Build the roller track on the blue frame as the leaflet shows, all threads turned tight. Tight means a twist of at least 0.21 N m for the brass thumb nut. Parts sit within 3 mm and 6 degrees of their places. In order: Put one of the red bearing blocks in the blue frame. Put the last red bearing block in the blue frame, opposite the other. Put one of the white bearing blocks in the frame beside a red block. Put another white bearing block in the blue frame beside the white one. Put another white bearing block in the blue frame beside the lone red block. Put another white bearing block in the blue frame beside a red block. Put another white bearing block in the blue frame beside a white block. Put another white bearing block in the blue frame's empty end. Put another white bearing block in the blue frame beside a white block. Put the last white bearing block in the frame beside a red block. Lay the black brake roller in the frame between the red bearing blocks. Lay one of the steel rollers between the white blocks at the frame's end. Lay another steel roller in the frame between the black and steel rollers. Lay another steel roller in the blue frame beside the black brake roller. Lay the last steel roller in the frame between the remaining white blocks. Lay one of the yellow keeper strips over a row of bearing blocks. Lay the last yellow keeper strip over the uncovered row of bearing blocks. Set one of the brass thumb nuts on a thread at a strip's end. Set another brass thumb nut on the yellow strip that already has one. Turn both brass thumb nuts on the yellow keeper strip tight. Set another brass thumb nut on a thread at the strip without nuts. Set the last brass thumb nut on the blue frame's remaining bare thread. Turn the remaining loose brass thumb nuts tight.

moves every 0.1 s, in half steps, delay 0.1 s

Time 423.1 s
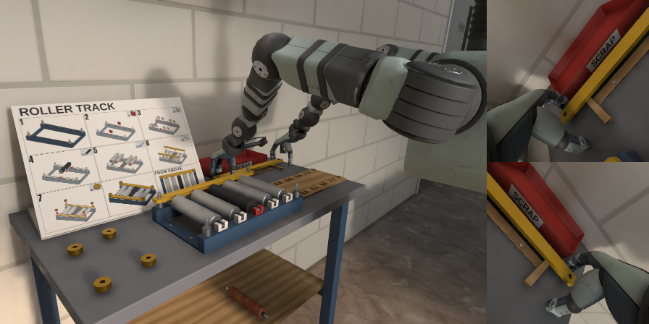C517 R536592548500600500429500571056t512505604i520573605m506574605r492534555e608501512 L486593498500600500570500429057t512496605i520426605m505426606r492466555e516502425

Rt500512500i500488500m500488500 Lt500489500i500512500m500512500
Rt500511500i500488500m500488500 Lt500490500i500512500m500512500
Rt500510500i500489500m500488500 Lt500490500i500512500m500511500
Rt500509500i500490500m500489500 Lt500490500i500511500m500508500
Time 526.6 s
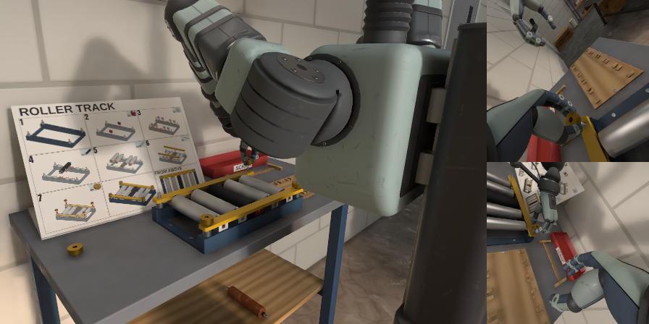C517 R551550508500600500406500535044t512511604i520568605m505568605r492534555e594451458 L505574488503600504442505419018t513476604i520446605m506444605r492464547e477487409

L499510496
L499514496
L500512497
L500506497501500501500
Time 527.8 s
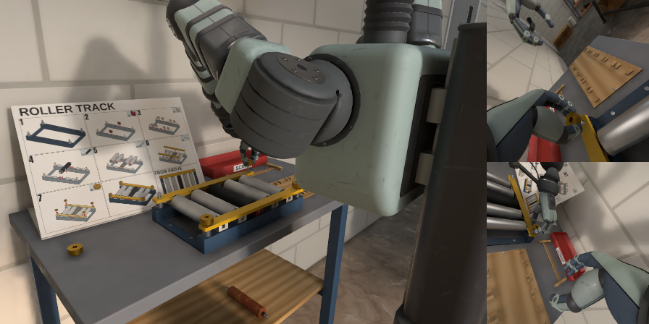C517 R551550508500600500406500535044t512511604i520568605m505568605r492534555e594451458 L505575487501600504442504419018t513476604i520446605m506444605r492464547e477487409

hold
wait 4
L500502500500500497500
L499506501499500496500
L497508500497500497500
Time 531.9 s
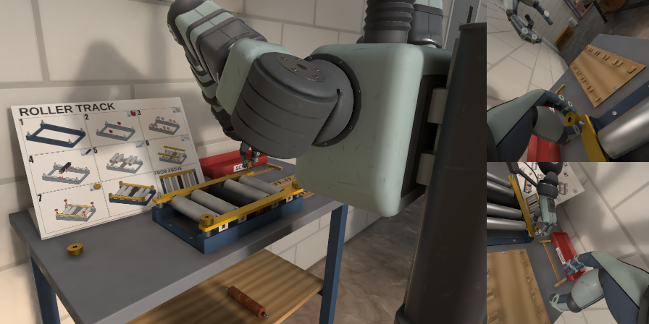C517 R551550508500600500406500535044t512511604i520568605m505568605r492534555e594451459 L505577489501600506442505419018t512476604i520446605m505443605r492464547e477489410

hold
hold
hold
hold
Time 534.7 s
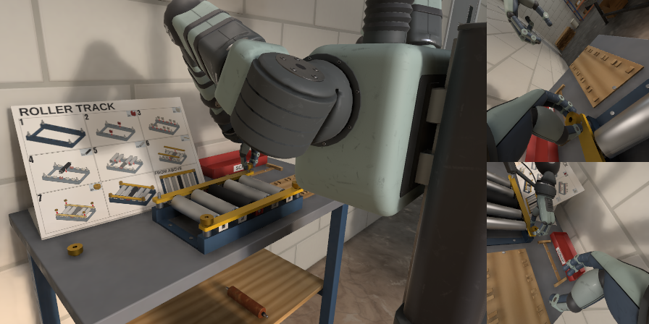C517 R551550508500600500406500535044t512511604i520568605m505568605r492534555e594451458 L505578488503600507442507419018t513476604i520446605m505444605r492464547e476489410

hold
hold
L499502499499500499500t501480493i498508498m500511495
L499506499499502499500t502478492i498509498m500512495
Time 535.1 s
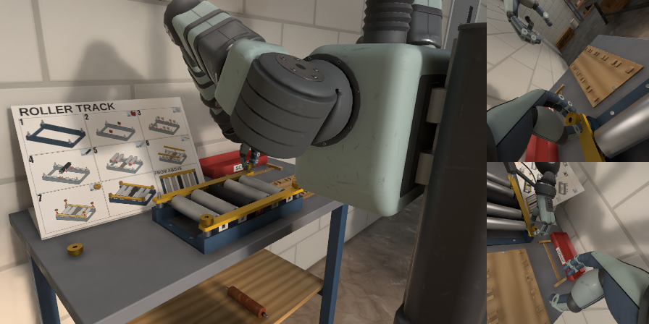C517 R551550508500600500406500535044t512511604i520568605m505568605r492534555e594451458 L505578488503600507442507419018t513476604i520446605m504444605r492464547e476489410

L499506499500508500500t502477492
L500502500501518499500t501477491i498510497
L500502500501538499500t501478492i499509497
L500502500500560500500t500479492m500510496
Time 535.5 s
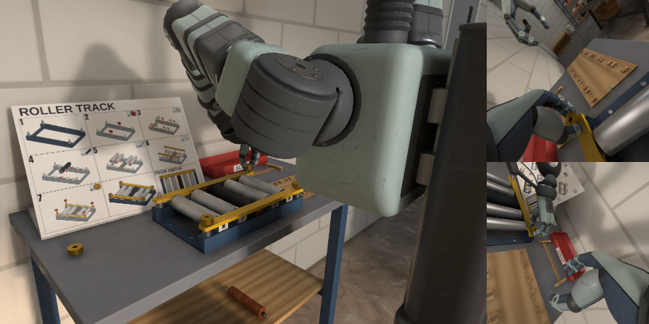C517 R551549508500600501406500535044t512511604i520568605m505568605r492534555e594451459 L505578488504600506435508424018t514476604i520446605m504445605r492464547e476491410

L499500501500582500500t500480493i499508497
L500500500500590500500t499481493
L500500500501562499500i498507498m501509497
L501500499501526499500
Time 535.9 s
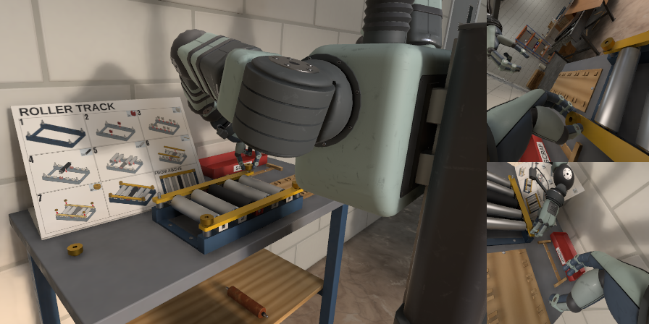C517 R550550508500600500406500535044t512511604i520568605m505568605r492534555e594451459 L504579488506600503405507470018t514476604i520446605m504445605r492464547e478503415

Lt498480493i499508497m500509496
hold
Lt498485495i499507498m500508497
L503502500t499495499i499502500m500503500
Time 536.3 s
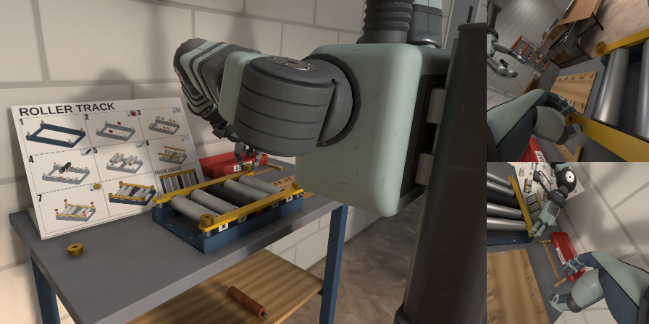C517 R551550508500600500406500535044t512511604i520568605m505568605r492534555e594451459 L504579488507600503404507475019t514477604i520446605m505444605r492464547e478506416

Lt501500500i499499500m501500500
Lt500501500m500499500
Li500499500m500499500
Lt499500500i500499500m500498500
L500498497t499501500i500496500m500496500
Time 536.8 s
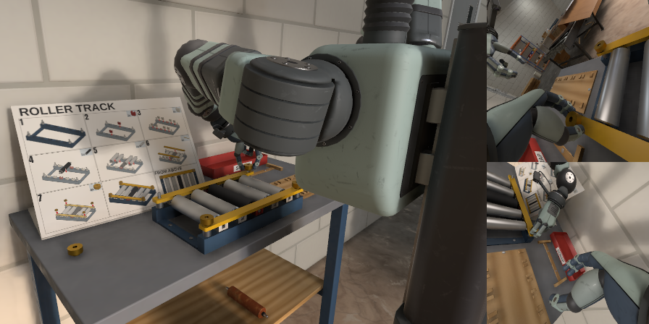C517 R551550509500600500406500535044t512511604i520568605m505568605r492534555e594451459 L505579488507600503404508475023t515479604i520444605m505443605r492464547e479507417

Lt499506500i500492500m500493500r500501502
L501494496t498510500i500490500m500491500r500502505
L501486496t498512500i500490500m500491500r500502506
L499474496t499507500r500502506
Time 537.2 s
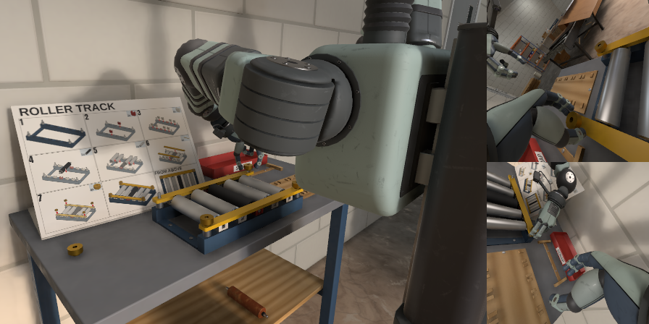C517 R551550508500600500406500535044t512511604i520568605m505568605r492534555e594451458 L505578488507600503404508475041t513488604i520434605m506434605r492465551e479506416

L494462492r500501504
L489456483500498500500
L469464463499492501500
L448476442499486501500t500499500r500500501e456440450
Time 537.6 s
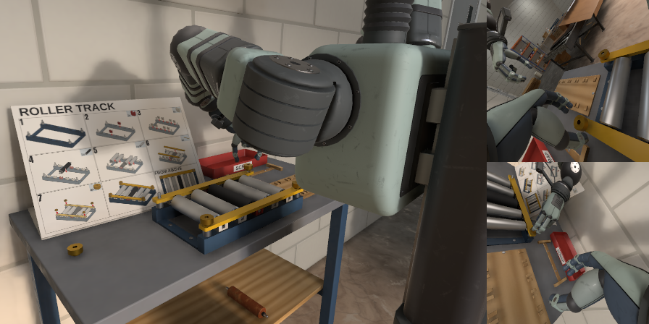C517 R551550509500600500406500535044t512511604i520568605m505568605r492534555e594451458 L502570485507600503404507472047t513491604i520431605m506431605r492466555e476498413

L429488421500480503500e442438436
L417494408500478503500e444442429
L412498404499478501500
L414498405499478501500
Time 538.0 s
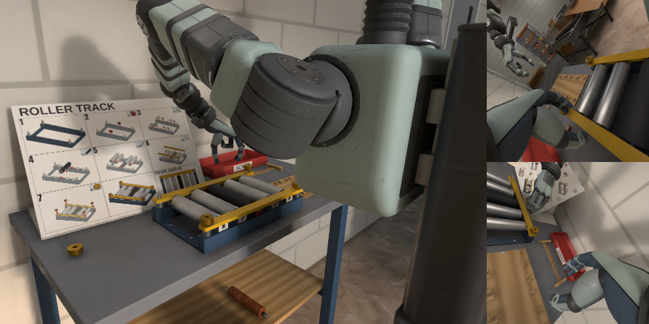C517 R550550508500600500406500535044t512511604i520568605m505568605r492534555e594451458 L487569470505600503409506460046t513490604i520431605m506431605r492466555e467487402

L415500406499478501500
L415498406499478501500
L415498407499478501500
L414498405499478501500
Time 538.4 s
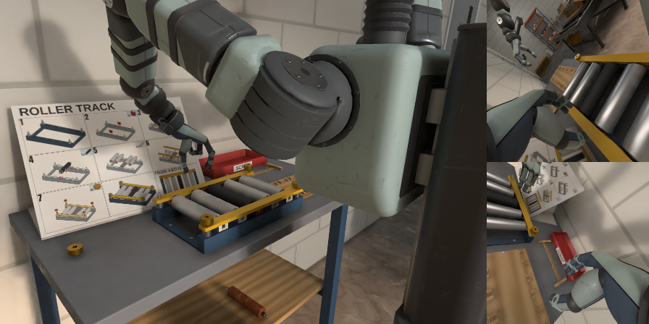C517 R551550508500600500406500535044t512511604i520568605m505568605r492534555e594451459 L467569448503600504417504444046t513490604i520431605m506431605r492466555e457478381

L414500405496476501500
L415500407496476501500
L414498408499478501500
L414498408499478501500
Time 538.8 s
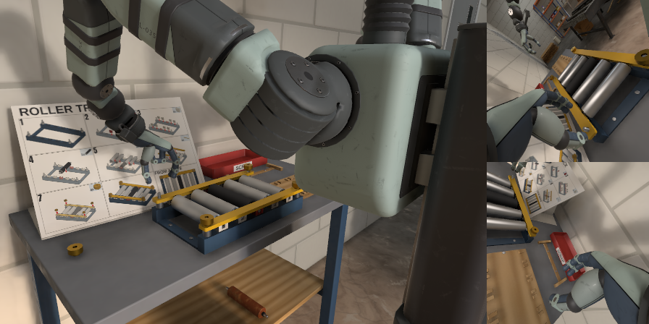C517 R550550508500600500406500535044t512511604i520568605m505568605r492534555e594451459 L448569429502600502428503430046t513490604i520431605m506431605r492466555e452475365

L414500408497478503500
L415500407497478503500e486508432
L415502409499478501500
L420510414497478500500
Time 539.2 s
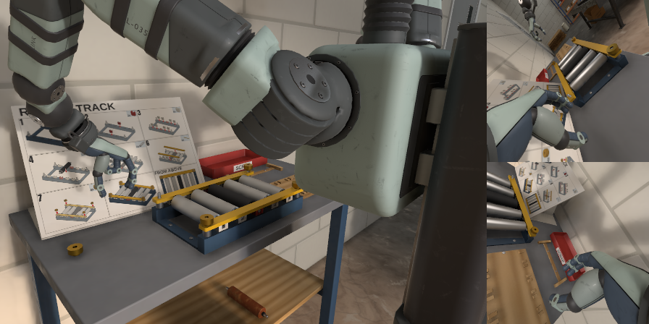C517 R550549508500600500406500535044t512511604i520568605m505568605r492534555e594451459 L430569409500600501441501420046t513490604i520431605m506431605r492466555e450476351

L434536428497482500500
L453562448499488501500
L475578472499492501500
L492576489
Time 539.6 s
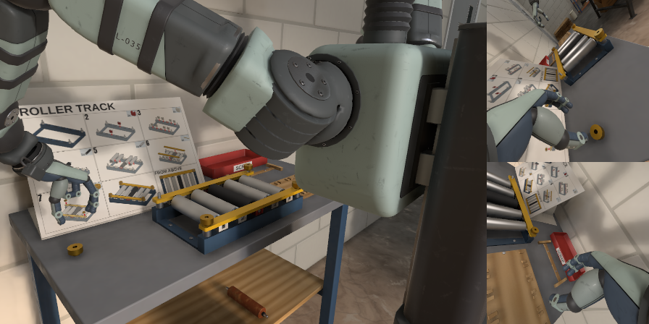C517 R550549508500600501406500535044t512511604i520568605m505568605r492534555e594451459 L419581397500600500449500414046t513490604i520431605m506431605r492466555e445485347

L500558497
L501536499
L503516500
hold
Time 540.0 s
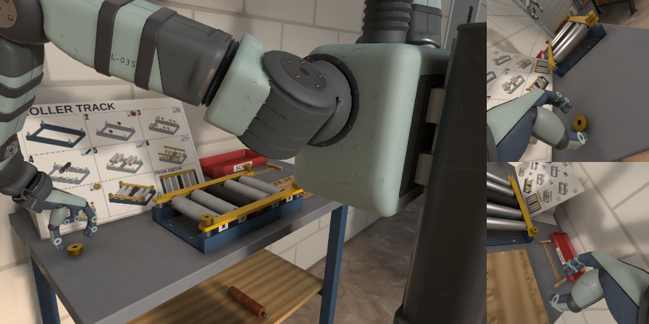C517 R550550508500600501406500535044t512511604i520568605m505568605r492534555e594451459 L419590397500600500449500414046t513490604i520431605m506431605r492466555e442490348

hold
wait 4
L504498501
hold
hold
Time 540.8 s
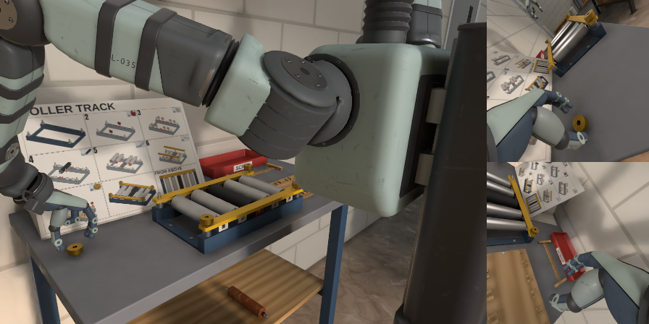C517 R550549508500600501406500535044t512511604i520568605m505568605r492534555e594451459 L419590397500600500449500414046t513490604i520431605m506431605r492466555e442491349

hold
L501506496t500496500i500504500m500503500
L500514492t500493500i500507500m500507500
L500520492t500490500i500510500m500510500
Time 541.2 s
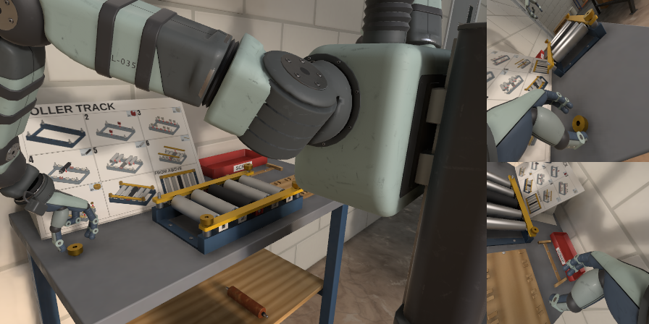C517 R550550508500600501406500535044t512511604i520568605m505568605r492534555e594451459 L419591397500600500449500414041t513487604i520434605m506434605r492466555e442492349

L501518496t500489500i500511500m500511500
L501510499t500498500i500501500m500501500
Lt500488497i499506499m500506498r500500499
Lt499500500i500501500m500502500r500499500
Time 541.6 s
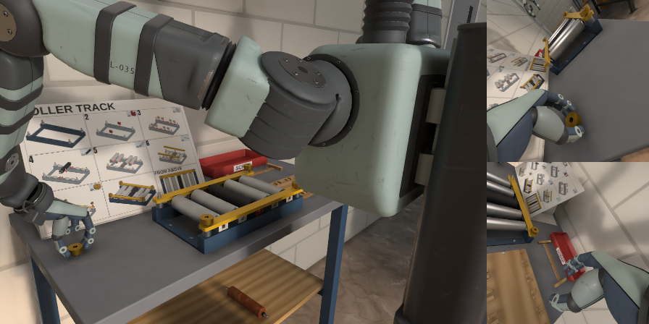C517 R550549508501600501406500535044t512511604i520568605m505568605r492534555e594451459 L419594396500600500449500414026t513480604i520441605m506441605r492466555e441493349

Lt499497500i500504500m500504500r500499500
Lt500496500i500501500m500502500
Lt502481494i499507498m499507497r500500498
L501500499t504471487i498512495m499512494
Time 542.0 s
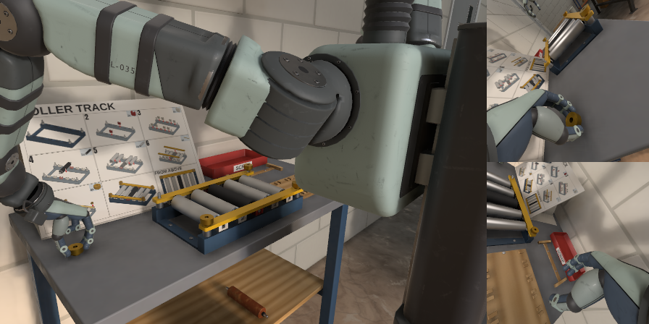C517 R550549508500600501406500535044t512511604i520568605m505568605r492534555e594451459 L419594396500600500449500414020t513477604i520444605m505443605r492466555e441493349

L503498500t504470486i498514495m499514493
L503486500t503471487i498516495m500517493r500500498
L501472499r500500498
L501446499r500500498
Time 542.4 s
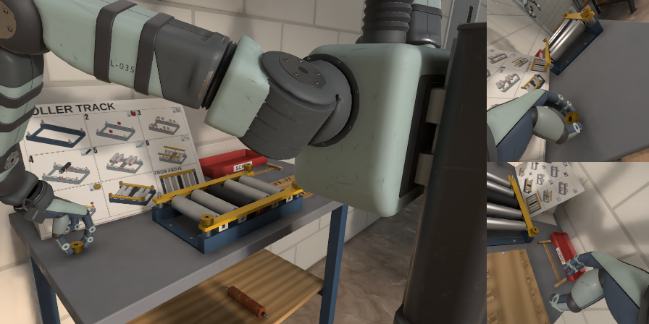C517 R550550508501600501406500535044t512511604i520568605m505568605r492534555e594451459 L419592396500600500449500414018t514475604i519445605m506443605r492466552e442492349

L504422501t502473488i499515495m499516494r500500498
L513406510t501476490i499512496m498514495r500500498
L525404526500502500500t501478492i499511497m499512496r500500498
L545428551500504500500t501481493i498509497m499511496r500500498e528452509
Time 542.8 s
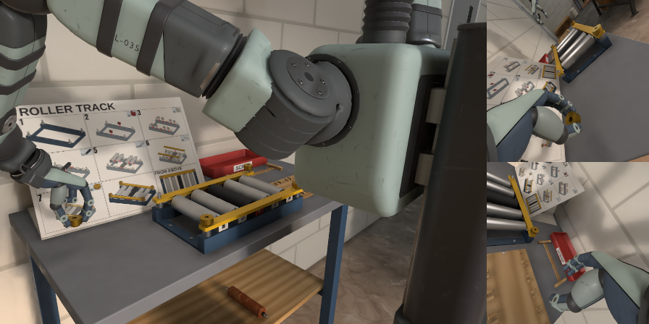C517 R550549508500600501406500535044t512511604i520568605m505568605r492534555e594451459 L421574399500600500449500414018t513475604i520445605m505443605r492466550e448479346

L562458574500506500500t501483494i498508497r500499498e520468528
L573482588499506499500t501484495i498507498m499510496e513482544
L579492593500506500500t501485495i499507498r500499499
L582500593500506500500t502483494i499508498r500499499
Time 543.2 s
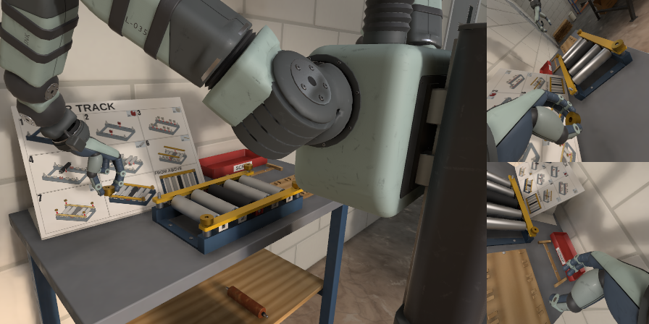C517 R550550508501600500406500535044t512511604i520568605m505568605r492534555e594451459 L433569414500600500446500416019t513475604i519445605m505443605r492465548e451475351

L580502589501506499500t502481493i499509497m500511495
L569512578501504499500t502479492i499510497m500512495
L554522560501504499500t502477491i499512497m500513495
L532528535t502475490i498513496m500514494
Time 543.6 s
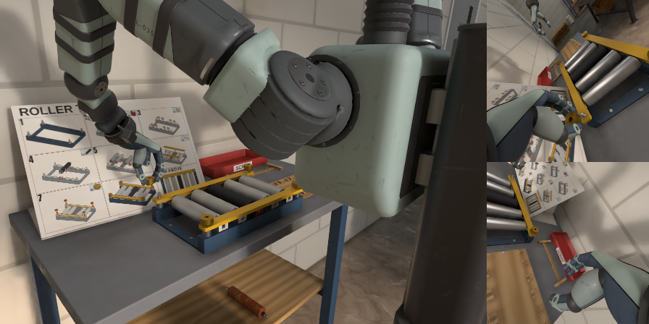C517 R551550508500600500406500535044t512511604i520568605m505568605r492534555e594451458 L450571433501600500442500418018t513475604i520445605m505443605r492464547e453475367

L514524514
L504514501501500501500t502476490i498511496
Lt502477491m500513495
Lt501479492i499510497m500512495
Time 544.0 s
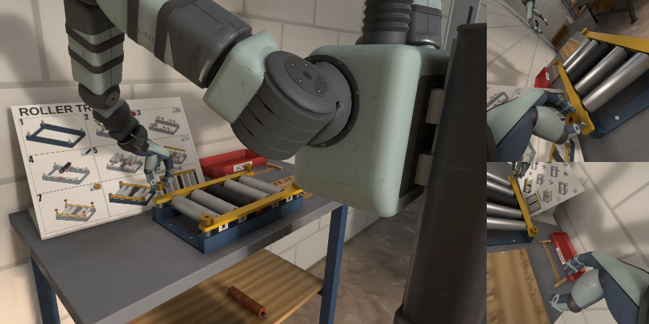C517 R550550508500600501406500535044t512511604i520568605m505568605r492534555e594451458 L451575436500600500442500418018t513475604i520446605m505444605r492464547e452477370

Li499509497m500512496
Lt501480493m499511496
Lt502481494i498508498
Lt502482494
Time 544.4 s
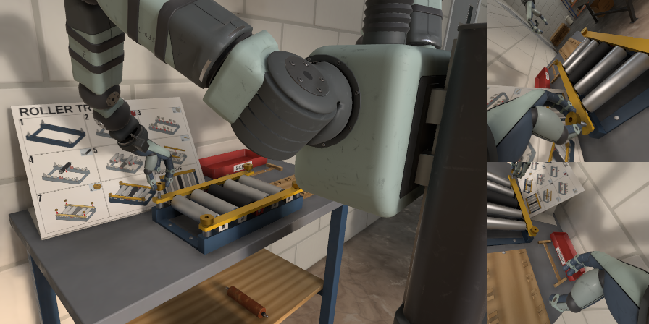C517 R550550508500600500406500535044t512511604i520568605m505568605r492534555e594451458 L451575436500600500442500418018t512475604i520446605m505443605r492464547e452477370

Lt502483494m500511496
Lm500510496
Lt501484495i499508498
Lt501483494
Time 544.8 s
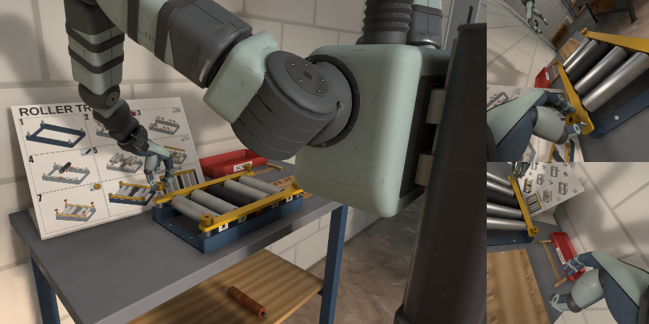C517 R550550508500600500406500535044t512511604i520568605m505568605r492534555e594451458 L451575436500600500442500418018t513476604i519445605m505443605r492464547e452477370

hold
hold
L500500497t501482494i499509497m500511496
hold
hold
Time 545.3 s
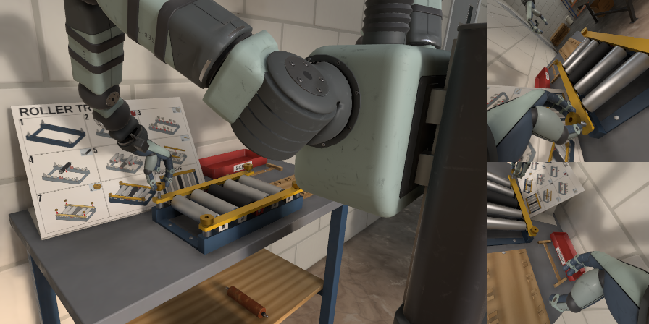C517 R550550508500600500406500535044t512511604i520568605m505568605r492534555e594451458 L451575435500600500442500418018t513476604i519445605m505443605r492464547e452477370

Lt501481493
hold
hold
L501500496500500497500
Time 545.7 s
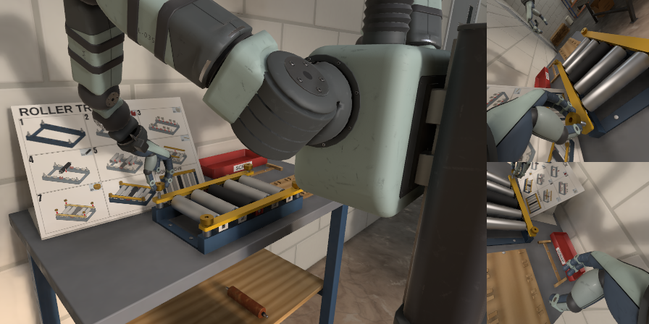C517 R550550508500600500406500535044t512511604i520568605m505568605r492534555e594451458 L451575435500600500442500418018t513476604i519445605m505443605r492464547e452477370

L500502494501500496500
L497504494500500494500t502480493i499509497m500512495
L499506496501500496500
L500508497
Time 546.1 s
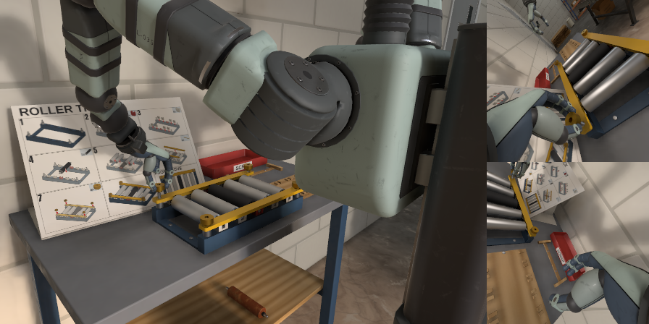C517 R550550508500600500406500535044t512511604i520568605m505568605r492534555e594451458 L451576435503600500442502419018t513476604i520446605m505443605r492464547e451479369

L503508497
L501508499
hold
L501502499
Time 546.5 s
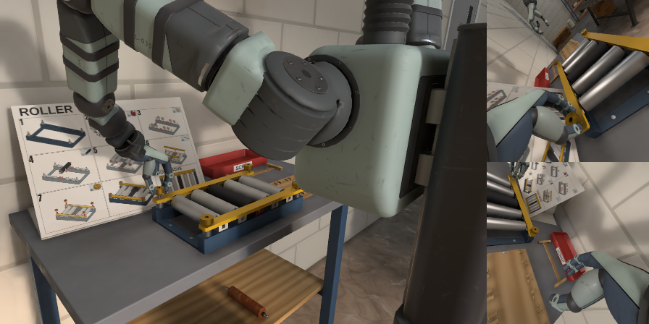C517 R550550508500600500406500535044t512511604i520568605m505568605r492534555e594451458 L451578435504600501442503419018t513476604i520446605m505444605r492464547e450480370

L501498499500500500500
hold
hold
L501504499
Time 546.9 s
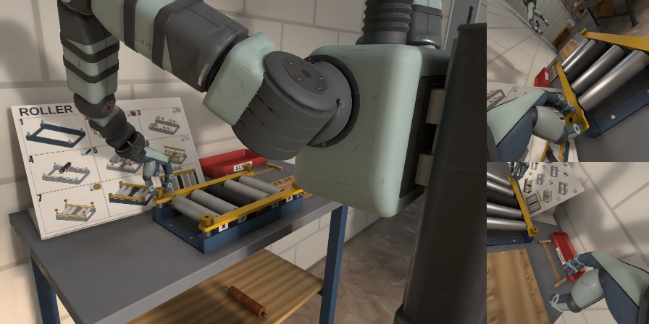C517 R550550508500600500406500535044t512511604i520568605m505568605r492534555e594451458 L451578435504600501442503419018t513476604i520446605m505444605r492464547e450480370

L501508499
L500506500500508500500
L500504500500518500500
L500504500500538500500
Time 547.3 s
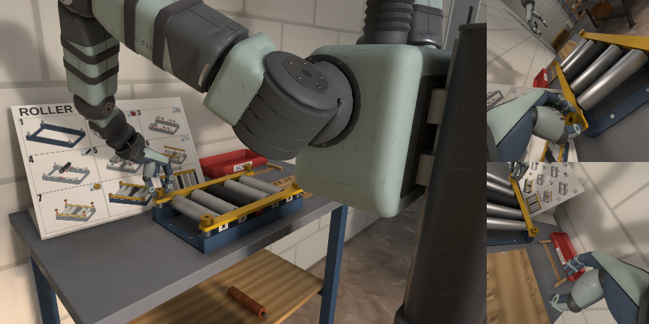C517 R551549508500600501406500535044t512511604i520568605m505568605r492534555e594451458 L451579435504600501437503422018t514476604i520446605m505444605r492464547e450481371

L500504497500558500500
L501504499500584500500
L501504499500602500500t500479492
L501504499499612499500
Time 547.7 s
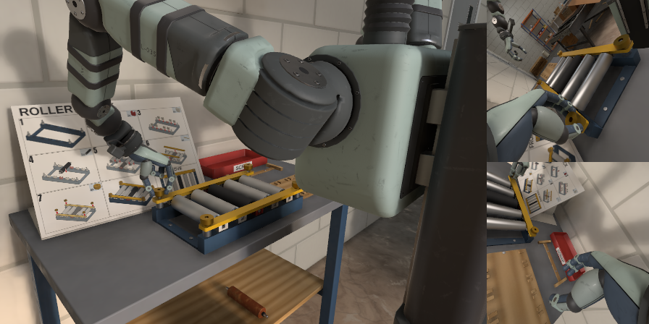C517 R550550508500600501406500535044t512511604i520568605m505568605r492534555e594451459 L451579435503600499406503467018t514476604i520446605m505444605r492464547e452487382

L501504499499614499500
L501504499499614499500
L503504497500606500500t499478492i499510497
L503502497500568500500
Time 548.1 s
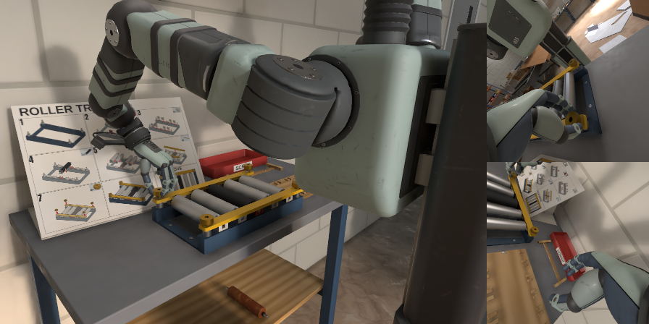C517 R550550508500600500406500535044t512511604i520568605m505568605r492534555e594451458 L451579435501600496410502544018t514476604i520446605m505444605r492464547e459495399

L503502497499528499500t499477492
Lt499478492
Li498509497
R500498497500498500500t500499500i500501500m500501500 Lt500483495i498507498m500509497
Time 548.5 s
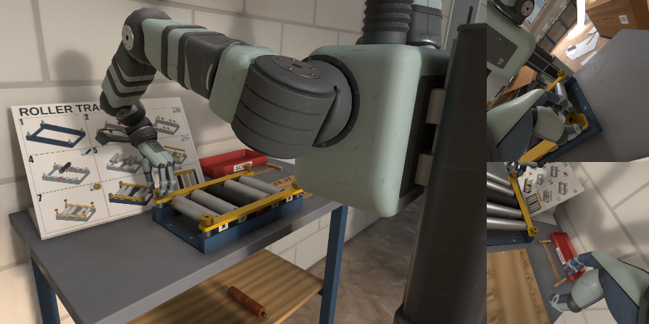C517 R550550508500600500406500535044t512511604i520568605m505568605r492534555e594451458 L451579435501600496417503555018t513476604i520446605m505444605r492464547e461496401

R494502494500490500500e484502510 L503504497500502500500t500494499i500502500m500503499
R486506491500478500500e480506520 Lt501500500i501500500m500499500
R470512484500458500500 L503504497500496500500t501500500i501499500
R456518479500440500500 L501504496500484500500t500500499i500499500m500499500
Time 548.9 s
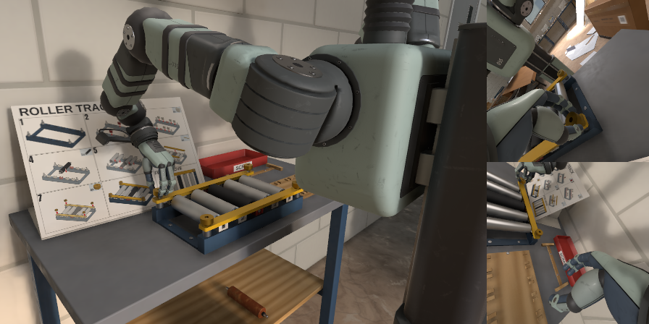C517 R547551507501600500402500519046t512510604i520568605m505569605r492534555e592452462 L451579435501600496416503555021t514478604i521445605m505443605r492464547e461496401

R442522473500422500500 L501502496504446501500t500500499i500498500m500499500
R435524469500410503500 L501500496508408503500t500502500i500497500m500497500
R434526465500406503500 L500498494506388503500t499507500i500492500m500493500r500501502
R434526465500406500500 L501498496501384501500t499511500i499488500m500490500r500501504e466456418
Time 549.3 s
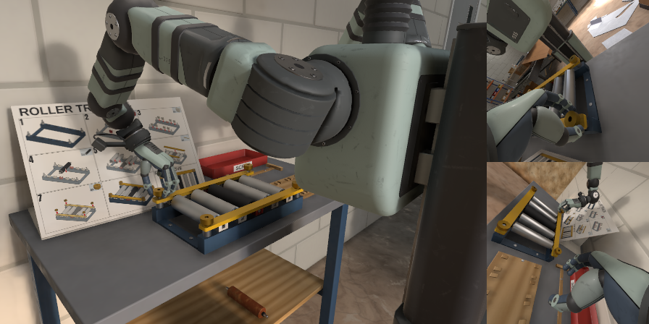C517 R536556502500600500406500466046t512510604i520568605m505569605r492534555e586458470 L451579435500600500401500512025t514480604i521442605m505441605r492464547e457492394

R434526467500406500500 L503498497501386501500t499510500m500491500r500501504
R434528467500406500500 L503498497501386501500m500495500r500501505
R434528467499406501500 L501498499500386500500t500502500i500498500r500501504
R434528467499406501500 L501498499500384500500r500501504
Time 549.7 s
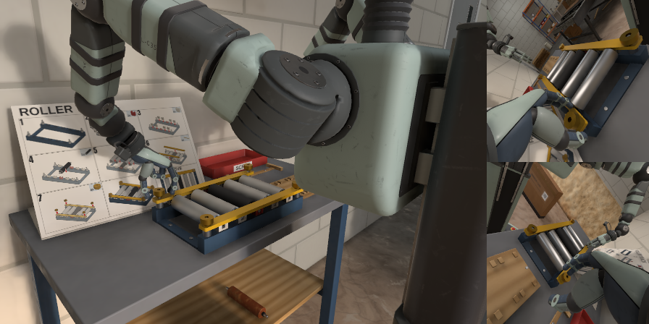C517 R520562494500600500457500410046t512510604i520568605m505569605r492534555e564472480 L451579435500600500433500426046t513490604i520431605m506432605r492466553e452480374

R436530470500404500500 L501498499500384503500
R441534472501400501500 L501498499500386503500e513474479
R455546477501404501500 L500498500499390501500
R470556484500412500500 L500500500499394501500
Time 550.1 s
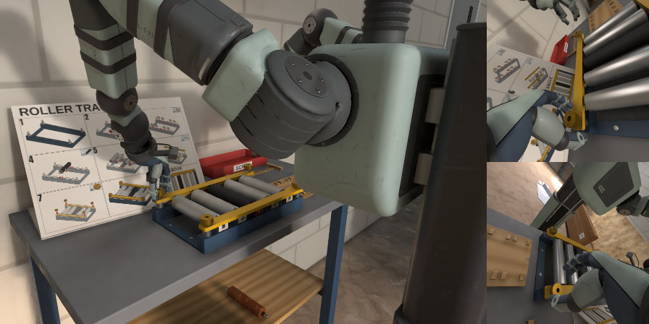C517 R508569489500600500519500402046t512510604i520568605m505569605r492534555e549483481 L451579434500600499499499400046t513490604i520431605m506432605r492466555e453475369

R486548491500424500500 L500498500500400503500e541480561
R497532497500436500500 L501498501500406503500
R501518499500444500500 L503498500500410503500e547500581
R503508497500446500500 L503498500500410503500
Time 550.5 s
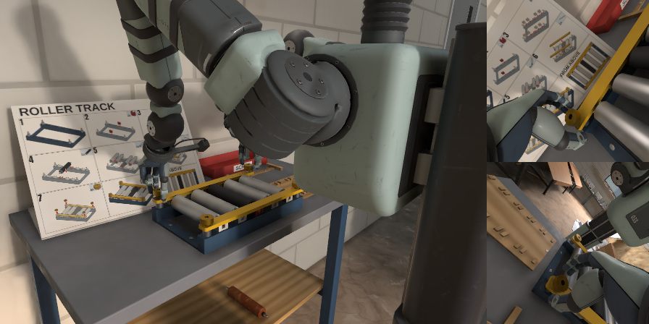C517 R504578488500600500567500425046t512510604i520568605m505569605r492534555e536496476 L451579434500600499564499423046t513490604i520431605m506432605r492466555e462470379

R503502497501446501500 L499498501500406503500
R501498499501460501500 L499498501500400503500
R503498497500482500500 L500500500499390501500
R504500499 L501500501499384501500
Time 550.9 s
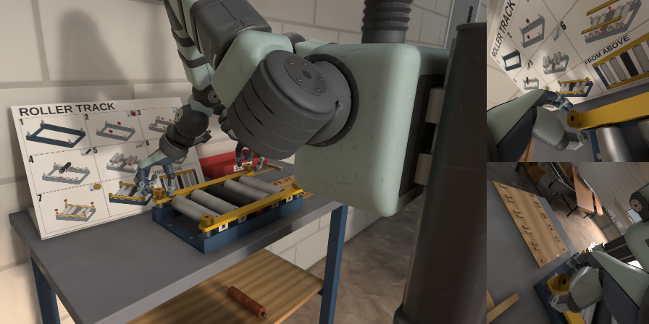C517 R504578487500600500587500451046t512510604i520568605m505569605r492534555e529499469 L451579435500600500600500492046t513490604i520431605m506432605r492466555e477473400

L503500500499382501500e518556555
L503500500501384501500
L501500499500384500500
L503500497500384500500e523564545
